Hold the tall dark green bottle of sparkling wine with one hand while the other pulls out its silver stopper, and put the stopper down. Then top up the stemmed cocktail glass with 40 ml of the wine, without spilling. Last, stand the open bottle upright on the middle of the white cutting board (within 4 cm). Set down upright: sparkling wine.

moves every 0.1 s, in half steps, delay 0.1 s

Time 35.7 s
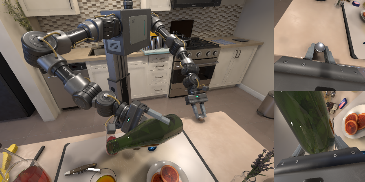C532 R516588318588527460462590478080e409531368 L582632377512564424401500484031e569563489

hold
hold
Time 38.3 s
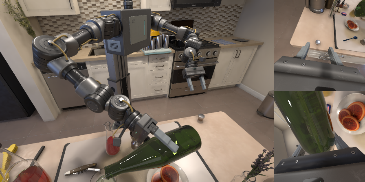C532 R520595305574536443479593531080e419534364 L579599398512564424401500484062e597550509

L500498504
hold
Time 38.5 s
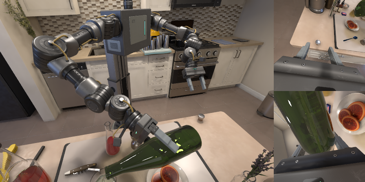C532 R520595305574536443479593531080e419534364 L579599398512564424401500484062e597550509

hold
hold
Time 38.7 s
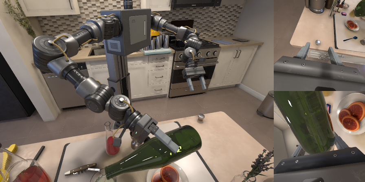C532 R520595305574536443479593531080e419534364 L579599398512564424401500484062e597550509

R497490506
hold
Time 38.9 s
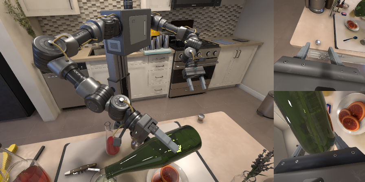C532 R520595305574536443479593531080e419534364 L579599398512564424401500484062e597550509

R497490506
hold
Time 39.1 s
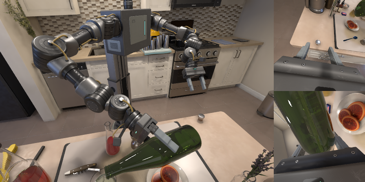C532 R520595306574536443479593531080e419534364 L579599398512564424401500484062e597550509

hold
hold
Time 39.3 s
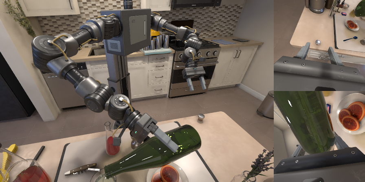C532 R519595306574536443479593531080e419534364 L579599398512564424401500484062e597550509

hold
hold
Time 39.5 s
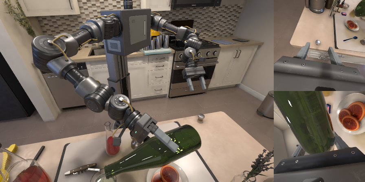C532 R519595306574536443479593531080e419534364 L579599398512564424401500484062e597550509

hold
hold
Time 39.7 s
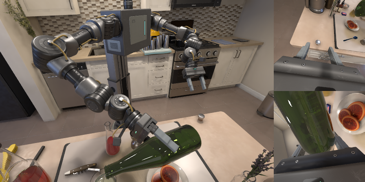C532 R519595306574536443479593531080e419534364 L579599398512564424401500484062e597550509

hold
hold
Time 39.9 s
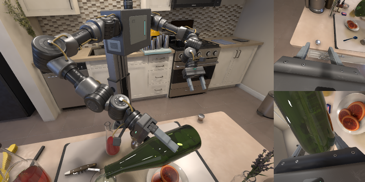C532 R519595306574536443479593531080e419534364 L579599398512564424401500484062e597550509

hold
hold
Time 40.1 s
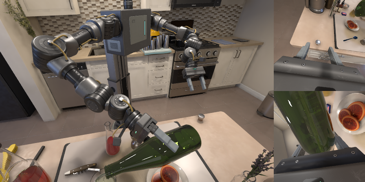C532 R519595306574536443479593531080e419534364 L579599398512564424401500484062e597550509

hold
hold
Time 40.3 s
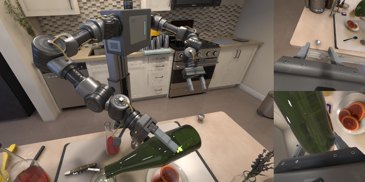C532 R519595306574536443479593531080e419534364 L579599398512564424401500484062e597550509

hold
hold
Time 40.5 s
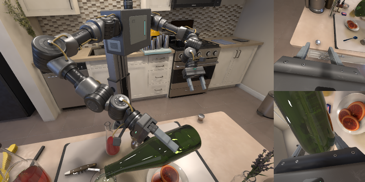C532 R519595306574536443479593531080e419534364 L579599398512564424401500484062e597550509

hold
hold
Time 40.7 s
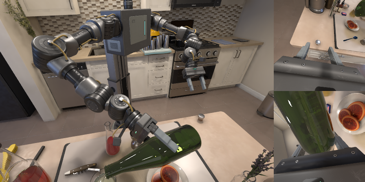C532 R519595306574536443479593531080e419534364 L579599398512564424401500484062e597550509

hold
hold
